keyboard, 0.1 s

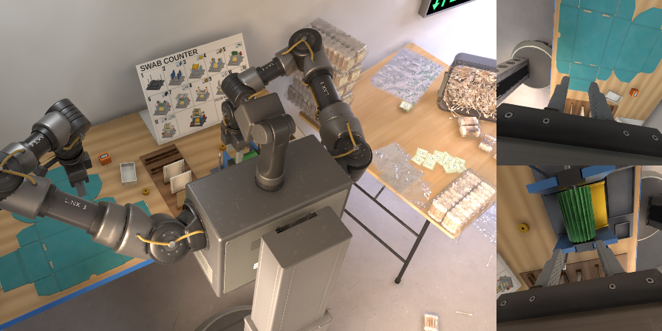R 30 1421 1231, 0 100 0, 50 0 -87, 54. L -394 1246 940, 0 100 0, -46 0 89, 32. Base. Camera 1557, 4 77 64, 100 -5 0

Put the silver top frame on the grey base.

R> d14 r4 w21
